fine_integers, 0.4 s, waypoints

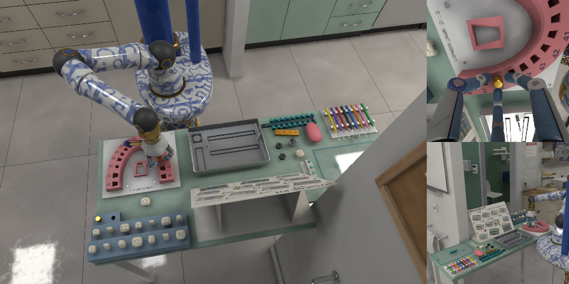R 420 -77 63, 0 0 -100, -78 63 0, 29, tips 0 -22 147, 20 11 147, -19 11 147. Base. Camera 934 15 1030, -48 11 -87, 21 98 0
42020,-7739,6265,-13586,28283,-2,2851,0,-2222,14658,1960,1112,14681,-1907,1100,14682,0,0,0

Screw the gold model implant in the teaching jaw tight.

42026,-7740,6317,-13359,28392,2,1776,0,-1695,14658,1460,812,14681,-1407,800,14682,-4,4,1
